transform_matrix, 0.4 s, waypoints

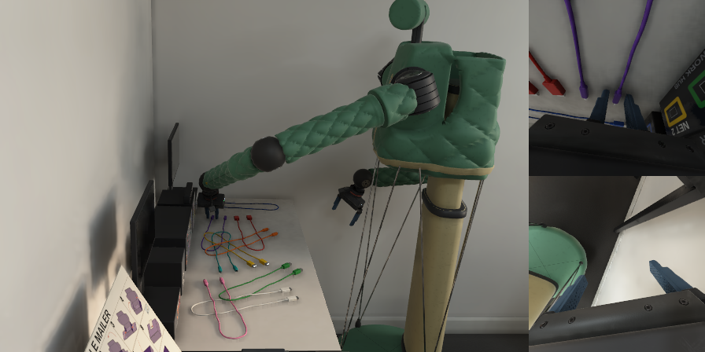R 246 -226 -5, 33 -15 -93, 68 -65 34, 110. L 824 -43 17, 2 -44 -90, 100 4 0, 28. Base. Camera 413 2043 889, 9 -95 -31, -99 -11 4
right matrix: 0.659 0.678 0.327 0.246 0.744 -0.650 -0.153 -0.226 0.109 0.344 -0.932 -0.005; gripper: 0.110
left matrix: -0.034 0.999 0.021 0.824 0.898 0.039 -0.438 -0.043 -0.438 0.004 -0.899 0.017; gripper: 0.028
base: 0.000 0.000 0.000

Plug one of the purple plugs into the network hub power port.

right matrix: 0.657 0.681 0.324 0.246 0.746 -0.648 -0.151 -0.225 0.107 0.341 -0.934 -0.005
left matrix: -0.044 0.999 0.021 0.824 0.897 0.049 -0.440 -0.043 -0.441 0.000 -0.898 0.021; gripper: 0.000
base: 0.000 -0.001 -0.001
